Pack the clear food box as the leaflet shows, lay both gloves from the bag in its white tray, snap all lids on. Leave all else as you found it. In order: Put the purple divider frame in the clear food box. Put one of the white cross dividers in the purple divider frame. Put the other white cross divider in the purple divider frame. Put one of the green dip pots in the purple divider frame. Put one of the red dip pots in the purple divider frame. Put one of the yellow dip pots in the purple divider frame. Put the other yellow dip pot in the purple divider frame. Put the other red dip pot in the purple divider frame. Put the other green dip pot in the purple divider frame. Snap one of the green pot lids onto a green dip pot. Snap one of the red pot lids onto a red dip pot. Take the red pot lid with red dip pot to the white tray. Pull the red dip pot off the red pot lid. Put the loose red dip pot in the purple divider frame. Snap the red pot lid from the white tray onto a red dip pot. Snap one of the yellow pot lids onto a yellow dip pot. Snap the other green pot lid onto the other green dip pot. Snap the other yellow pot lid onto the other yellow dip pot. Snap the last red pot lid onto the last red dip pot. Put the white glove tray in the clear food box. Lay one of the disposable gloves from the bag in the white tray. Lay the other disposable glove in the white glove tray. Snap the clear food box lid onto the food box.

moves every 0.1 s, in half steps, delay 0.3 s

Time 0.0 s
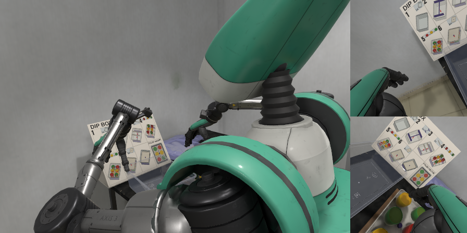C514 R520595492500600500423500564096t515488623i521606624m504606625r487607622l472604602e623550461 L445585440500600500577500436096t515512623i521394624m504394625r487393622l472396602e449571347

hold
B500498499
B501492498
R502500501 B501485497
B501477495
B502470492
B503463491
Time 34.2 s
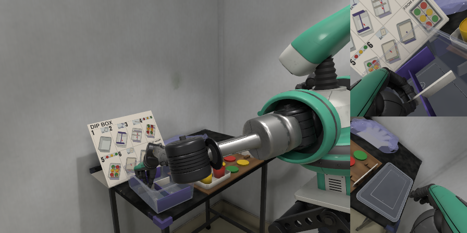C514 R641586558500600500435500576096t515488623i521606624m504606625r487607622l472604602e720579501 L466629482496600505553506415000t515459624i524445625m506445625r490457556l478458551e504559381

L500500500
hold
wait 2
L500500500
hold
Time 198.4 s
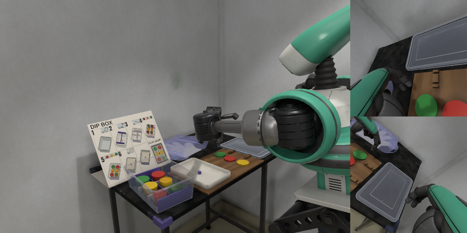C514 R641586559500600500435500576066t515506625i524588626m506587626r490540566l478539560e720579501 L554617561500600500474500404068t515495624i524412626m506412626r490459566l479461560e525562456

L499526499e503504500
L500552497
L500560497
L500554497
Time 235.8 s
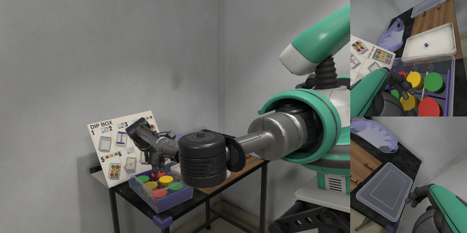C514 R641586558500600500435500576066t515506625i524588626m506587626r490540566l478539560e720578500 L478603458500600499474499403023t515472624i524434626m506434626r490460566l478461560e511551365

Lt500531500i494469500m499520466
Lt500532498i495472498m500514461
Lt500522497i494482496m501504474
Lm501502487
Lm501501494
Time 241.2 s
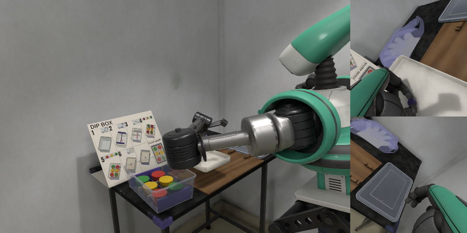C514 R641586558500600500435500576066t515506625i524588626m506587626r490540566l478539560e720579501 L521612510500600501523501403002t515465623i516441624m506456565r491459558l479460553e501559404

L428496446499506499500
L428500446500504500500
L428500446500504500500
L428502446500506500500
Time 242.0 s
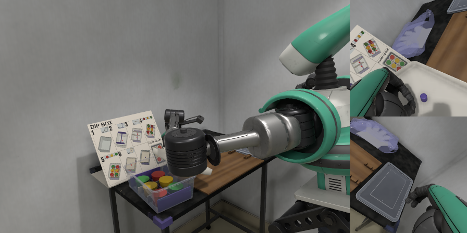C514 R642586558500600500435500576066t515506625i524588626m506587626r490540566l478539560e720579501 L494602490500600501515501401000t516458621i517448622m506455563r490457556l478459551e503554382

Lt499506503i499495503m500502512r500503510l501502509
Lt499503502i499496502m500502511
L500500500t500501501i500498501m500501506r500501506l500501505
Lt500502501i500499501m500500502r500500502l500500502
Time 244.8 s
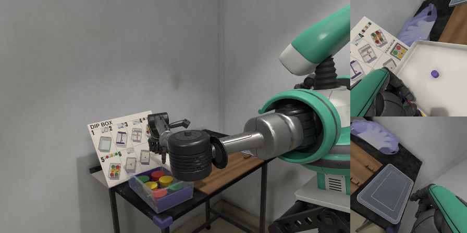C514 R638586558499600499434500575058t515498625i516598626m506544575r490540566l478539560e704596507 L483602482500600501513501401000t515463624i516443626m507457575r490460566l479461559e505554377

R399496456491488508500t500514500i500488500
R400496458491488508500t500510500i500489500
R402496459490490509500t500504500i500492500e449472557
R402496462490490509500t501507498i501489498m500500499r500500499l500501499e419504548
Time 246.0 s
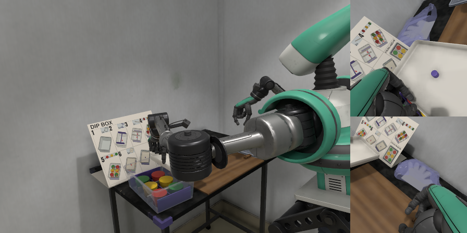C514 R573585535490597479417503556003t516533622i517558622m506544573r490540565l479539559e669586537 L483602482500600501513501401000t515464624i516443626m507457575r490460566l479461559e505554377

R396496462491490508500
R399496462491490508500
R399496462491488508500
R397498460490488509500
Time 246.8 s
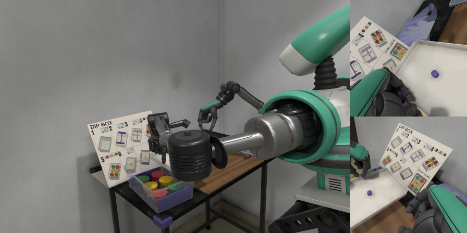C514 R529584519486592463409502541015t515525624i515568625m506544575r490540566l479539559e630585532 L483602482500600501513501401000t515464624i516443626m507457575r490460566l479461559e505554377

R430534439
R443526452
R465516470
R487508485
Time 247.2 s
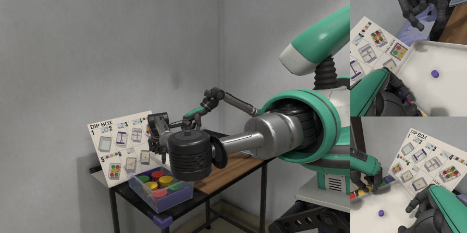C514 R510589507485591461407501538015t515525624i515568625m506544575r490540566l479539559e617581526 L483602482500600501513501401000t515464624i516443626m507457575r490460566l479461559e505554377

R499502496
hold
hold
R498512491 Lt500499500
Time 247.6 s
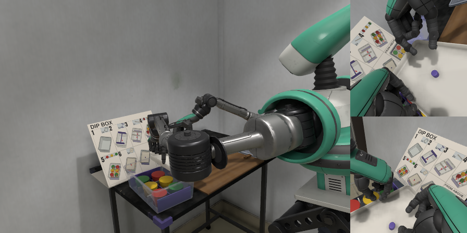C514 R502593500484591461408500538015t515525624i515568625m506544575r490540566l479539559e611581521 L482602482500600501513501401000t515464624i516443626m507457575r490460566l479461559e505554377

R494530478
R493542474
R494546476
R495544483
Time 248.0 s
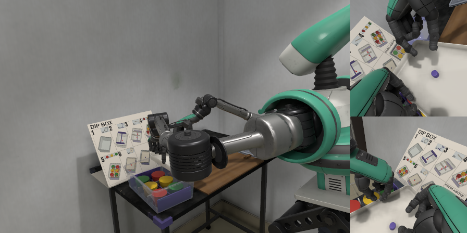C514 R502594500484591461408500538015t515525624i515568625m506544575r490540566l479539559e611582521 L483602482500600501513501401000t515463624i516443626m507457575r490460566l479461559e505554377

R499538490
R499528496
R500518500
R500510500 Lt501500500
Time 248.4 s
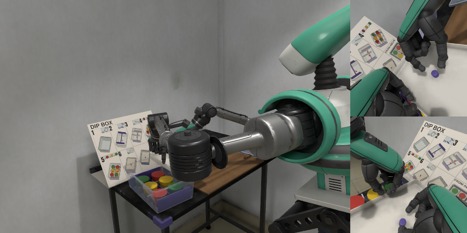C514 R500602495484591461407500538015t515525624i515568625m506544575r490540566l479539559e611586518 L483602482500600501513501401000t515463624i516443626m507457575r490460566l479461559e505554377

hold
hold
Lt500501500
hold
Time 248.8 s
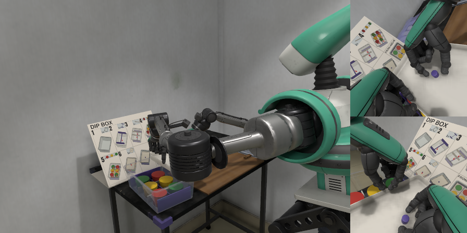C514 R500608494484591461408500538015t515525624i515568625m506544575r490540566l479539559e612588517 L483602482500600501513501401000t515463624i516443626m507457575r490460566l479461559e505554377

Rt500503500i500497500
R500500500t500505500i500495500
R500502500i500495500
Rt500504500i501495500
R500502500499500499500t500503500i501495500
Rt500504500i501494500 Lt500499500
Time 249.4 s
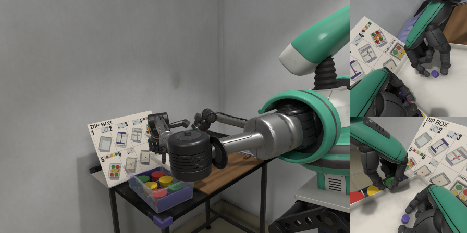C514 R500608494484591461408500538013t515527624i515567625m506544574r490540566l479539559e612588517 L483602482500600501513501401000t515464624i516443626m507457575r490460566l479461559e505554377

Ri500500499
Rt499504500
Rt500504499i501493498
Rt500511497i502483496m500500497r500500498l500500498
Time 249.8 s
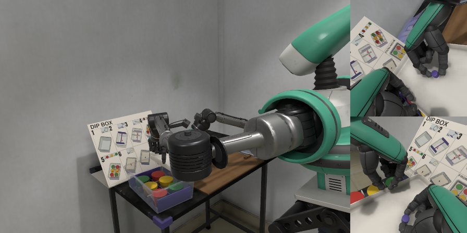C514 R500608494484591461408501538005t516532624i516561626m506544574r490540566l479539559e612588517 L483602482500600501513501401000t515464624i516443626m507457575r490460566l479461559e505554377

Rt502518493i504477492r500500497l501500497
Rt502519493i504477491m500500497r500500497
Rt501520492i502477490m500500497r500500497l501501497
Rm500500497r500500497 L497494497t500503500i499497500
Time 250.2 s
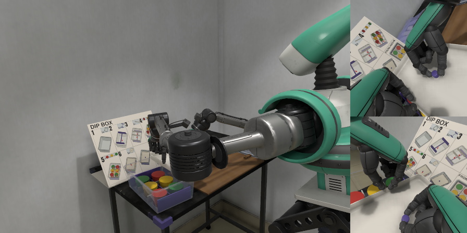C514 R500608494484591461408501538003t516534624i516560625m506544574r490540566l479539559e612588517 L483602482500600501513501401000t515463624i516443626m507457575r490460566l479461559e505554377

Rm500500497r500500497l500500498 L485476486500502500500t500510500i499492500
R500498500m500500497r500500497l500500498 L469462471500508500500t500512500i499489500
R501490501t500514495i499484494m500500497l500500498 L455470449500520500500
R499482499t501512497i498488496m500500497r500501497l500501498 L444488432500530500500t500504500
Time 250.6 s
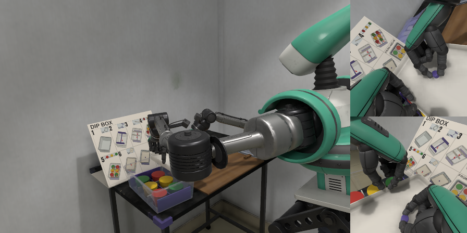C514 R500609494484591461408501538002t517534624i519558626m506544569r490540561l479540555e612588517 L482602482500600501513501401000t515464624i516442626m507457575r490460566l479461559e505554377

R491480492t504512497m500500497l500501498e491482505 L440498424500534500500
R482484486t505510498i502490497e484474503 L440498424500536500500
R473492479t504511496i502489496m500501498r499501499l500501499e478470496 L443500425499536499500t500499500
R465496473t502512496i502488496e471466491 L443498425499536499500
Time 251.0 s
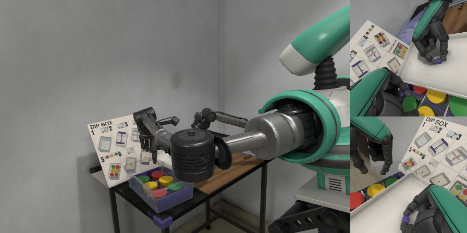C514 R500607494484591461408501538002t514533624i516558626m506544566r490540558l479540553e612587517 L473596472500600501499501400016t515475624i515432626m507457575r490460566l479461559e507553373

R462498472t501514495i502486495r500502499e470464487 L442498426500536500500
R461498471t501517494i503484494e468464483 L444498429500534500500
R462498470499502501500t501520493i503481492e469462480 L455498444499528501500
R463500471t501522492i503479491e470462476 L471500462497520500500
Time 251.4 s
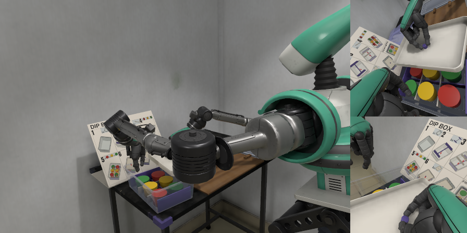C514 R494605490484591461408501538003t517533624i516558626m506545563r490542556l478542551e607581516 L460596456500600501473501404015t515475624i515432626m507457575r490460566l479461559e507553373

R462498472e468462470 L487498482
R462498472e468464464 L497498494
R466498474i504479491r499500500e471466462 L500500500499500501500
R470496478e474468462 L500498500
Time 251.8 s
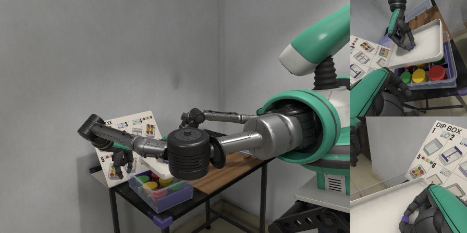C514 R486605484484590460408501539003t517533624i516558626m506545563r490543556l478542551e599573512 L450596444501600501454501411015t515474624i515432626m507457575r490460566l479461559e504553379

R482498486e484482476
hold
hold
hold
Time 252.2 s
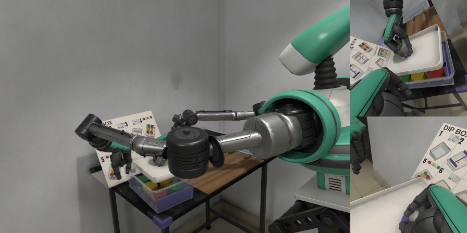C514 R478605479484590460408501539003t516534624i516558626m506545563r490543556l478542551e593565504 L450596443500600500453501412015t515474624i515432626m507457575r490460566l479461559e504553379

hold
hold
R500500500501498501500t502520492
R501502501504496504500
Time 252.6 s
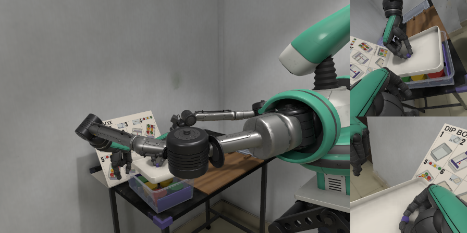C514 R477605478484590460408500539003t516534624i516558626m506545563r490543556l478542551e592565503 L450596443500600500453500412015t515474624i515432626m507457575r490460566l479461559e504553379

R501506501503494506500e504498510
R500510503503492506500
R500524503t501521492e501500504
R501542499e500504500
R500548500e500510494
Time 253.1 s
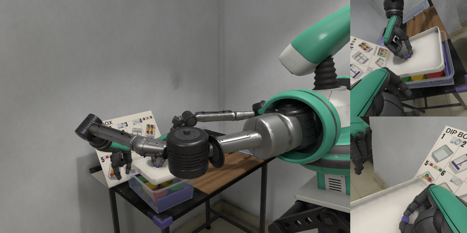C514 R477606478482591461407497536003t516534624i516558626m506545563r490543556l478542551e593565504 L450596443500600500453500412015t515474624i515432626m507457575r490460566l479461559e504553379

R500544500
R500532500
R500522500
R500516500
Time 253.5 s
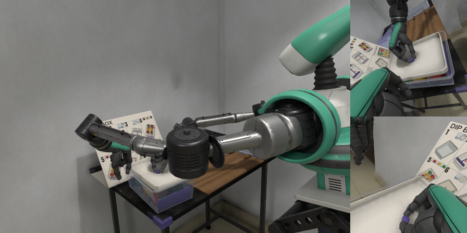C514 R477614479482591462406496534003t516534624i516558626m506545563r490543556l478542551e593566504 L450596443500600500453500412015t515474624i515432626m507457575r490460566l479461559e504553379

R501512499
R501508499
hold
hold
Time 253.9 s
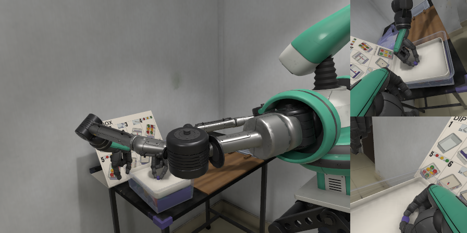C514 R477619479482591462406496534003t516534624i516558626m506545563r490543556l478542551e593568502 L450596443500600500453500412015t515474624i515432626m507457575r490460566l479461559e504553379

Rt501516495i502484494
Rt500505498i501494498
Rt500499500i500501500
Rt500499500i500501500
Rt500498500i500501500
Rt500498500i500502500
Rt500494500i500507499m500500502r500499501l500499501
Rt499492500i499508499r500499502
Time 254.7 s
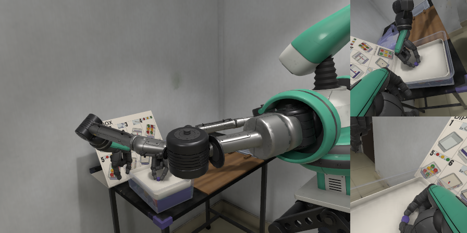C514 R477620479482591462406496534006t516532624i516560626m506545563r490543556l478542551e593569501 L450596443500600500453500412015t515474624i515432626m507457575r490460566l479461559e504553379

Rt498491501i499505500m500499507r500498506l501498505
Rm500499504r500499504l501499504
Rt498494501m500499506l501498504
Rm500500505r500500502l501499503
R501496501m500500505
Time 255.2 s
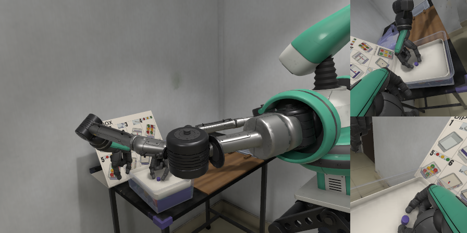C514 R477620479482591462406496534015t516526624i515568625m507544566r490541559l478540553e593569501 L450596443500600500453500412015t515474624i515432626m507457575r490460566l479461559e504553379

R503472500t498497500r500500502
R504444502t499500500r500500502l500500502
R508424506t500505500r500500502e507462534
R518422514t501505500r500500502e512450546
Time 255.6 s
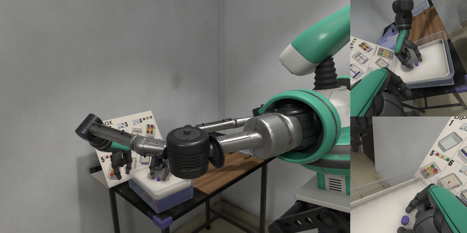C514 R477620479482591462406496534019t515522625i515568626m507543573r490541562l479539557e593569502 L450596443500600500453500412015t515474624i515432626m507457575r490460566l479461559e504553379

R542442532503502497500t501504500e530458567
R565464549506504495500e549472582
R580482560509504495500e559490584
R583490563509504495500
